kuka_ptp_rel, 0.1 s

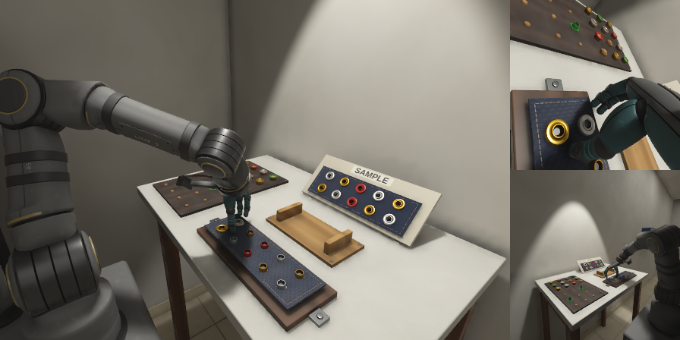R joints -92 31 -124 129 66 72 -98, 383 -8 28, 1 0 -100, 77 64 0, 54, tips 13 6 104, 18 73 105, 3 72 105. Torso joints 380. Base. Camera 106 -458 359, 54 75 -38, 81 -58 0

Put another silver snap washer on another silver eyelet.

PTP_REL {A1 -0.09, A2 0.21, A3 -0.30, A4 -0.40, A5 -0.15, A6 0.47, A7 0.42}
GRIP(53.1)
